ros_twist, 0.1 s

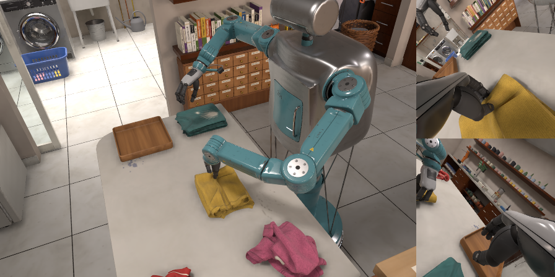R 461 -274 182, 27 12 -96, 88 37 29, 39, tips 15 20 124, 21 74 125, 4 74 125. L 476 52 25, 0 9 -100, 0 100 9, 2, tips 16 -40 123, 23 -58 125, 5 -56 124. Base. Camera 758 908 899, -24 -76 -61, -93 35 -7

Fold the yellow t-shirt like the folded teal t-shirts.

right_twist: {linear: {x: 0.000, y: 0.000, z: 0.000}, angular: {x: 0.00, y: 0.00, z: 0.00}}
right_gripper: {position: 0.039}
right_thumb: {thumb_x: 0.000, thumb_y: 0.000, thumb_z: 0.000}
right_index: {index_x: 0.000, index_y: 0.000, index_z: 0.000}
right_middle: {middle_x: 0.000, middle_y: 0.000, middle_z: 0.000}
left_twist: {linear: {x: -0.003, y: 0.008, z: 0.078}, angular: {x: -0.06, y: 0.00, z: 0.00}}
left_gripper: {position: 0.000}
left_thumb: {thumb_x: 0.000, thumb_y: 0.000, thumb_z: 0.000}
left_index: {index_x: 0.000, index_y: 0.000, index_z: 0.000}
left_middle: {middle_x: 0.000, middle_y: 0.000, middle_z: 0.000}
cmd_vel: {linear: {x: 0.000, y: 0.000}, angular: {z: 0.00}}
